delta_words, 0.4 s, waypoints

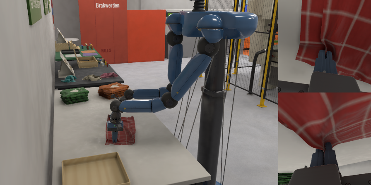R -206 775 1793, -60 80 8, -14 0 -99, 6. L -154 785 1446, -7 100 -1, 99 7 15, 2. Base. Camera 800, 0 31 95, 100 0 0

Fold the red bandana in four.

R left 1 open 1 L up 2 tipaway 0 close 2 B500500500
